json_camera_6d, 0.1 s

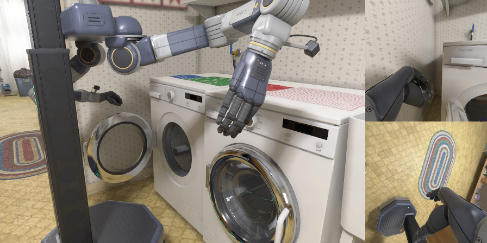R 113 -23 582, -40 52 76, -11 79 -60, 96, tips 15 -12 123, 21 106 124, 4 106 125, -13 107 122, -28 104 102. L -396 -114 1609, 74 57 36, -19 68 -71, 6, tips 16 -37 123, 21 -57 124, 4 -60 125, -12 -61 121, -28 -64 109. Camera 1041, -1 -96 -28
{"right": {"position": [0.113, -0.023, 0.582], "rotation": [0.910, 0.322, 0.262, -0.108, 0.792, -0.601], "gripper": 0.096, "thumb": [0.015, -0.012, 0.123], "index": [0.021, 0.106, 0.124], "middle": [0.004, 0.106, 0.125], "ring": [-0.013, 0.107, 0.122], "little": [-0.028, 0.104, 0.102]}, "left": {"position": [-0.396, -0.114, 1.609], "rotation": [0.648, -0.455, -0.611, -0.186, 0.684, -0.706], "gripper": 0.006, "thumb": [0.016, -0.037, 0.123], "index": [0.021, -0.057, 0.124], "middle": [0.004, -0.060, 0.125], "ring": [-0.012, -0.061, 0.121], "little": [-0.028, -0.064, 0.109]}}

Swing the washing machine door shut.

{"right": {"position": [0.113, -0.023, 0.582], "rotation": [0.910, 0.322, 0.262, -0.108, 0.792, -0.600], "gripper": 0.096, "thumb": [0.015, -0.012, 0.123], "index": [0.021, 0.106, 0.124], "middle": [0.004, 0.106, 0.125], "ring": [-0.013, 0.107, 0.122], "little": [-0.028, 0.104, 0.102]}, "left": {"position": [-0.422, -0.084, 1.602], "rotation": [0.634, -0.488, -0.600, -0.229, 0.622, -0.749], "gripper": 0.013, "thumb": [0.015, -0.032, 0.124], "index": [0.021, -0.060, 0.125], "middle": [0.005, -0.061, 0.125], "ring": [-0.012, -0.061, 0.121], "little": [-0.028, -0.064, 0.109]}}
